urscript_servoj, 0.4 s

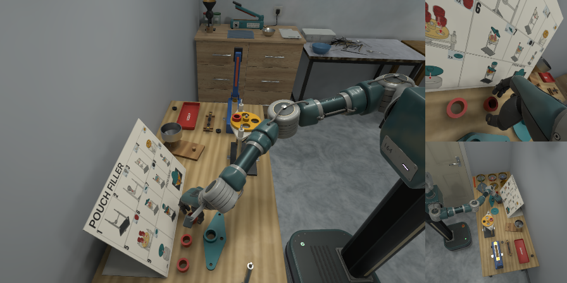R joints 79 -2 -99 48 -130 82 -77, 691 32 39, 0 -1 -100, 71 -70 1, 46, tips 15 16 124, 24 77 125, 7 78 125, -10 41 66, -22 39 59. Torso joints 632. Base. Camera 639 461 734, -3 -76 -65, -100 3 0
servoj([1.3751, -0.0367, -1.7307, 0.8357, -2.2745, 1.4390, -1.3464])
rq_move(132)
set_thumb([0.015, 0.016, 0.124])
set_index([0.024, 0.077, 0.125])
set_middle([0.007, 0.078, 0.125])
set_ring([-0.010, 0.041, 0.066])
set_little([-0.022, 0.039, 0.059])
set_torso([0.632])
set_base([0.000, 0.000, 0.0000])

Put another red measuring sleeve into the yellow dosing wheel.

servoj([1.3434, -0.0429, -1.7032, 0.8146, -2.3176, 1.4313, -1.3536])
rq_move(143)
set_thumb([0.015, 0.020, 0.125])
set_index([0.024, 0.074, 0.125])
set_middle([0.007, 0.076, 0.125])
set_ring([-0.010, 0.040, 0.065])
